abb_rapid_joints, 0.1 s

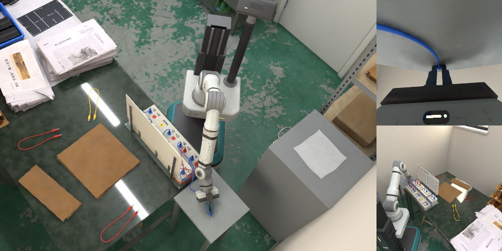R joints -1 45 101 131 22 33, 768 79 15, 71 29 -64, -38 92 -1, 11. Torso joints 369. Base. Camera 1343 -179 1888, -50 4 -87, -9 99 10
MoveAbsJ [-1.4,45.3,100.7,131.1,21.5,32.8], vmax, fine, tool0;
g_MoveTo 11.0;
Set_torso [368.7];
Set_base [0.0,0.0,0.0];

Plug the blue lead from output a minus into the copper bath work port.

MoveAbsJ [-1.4,44.7,100.8,130.2,21.1,33.7], vmax, fine, tool0;
g_MoveTo 0.0;
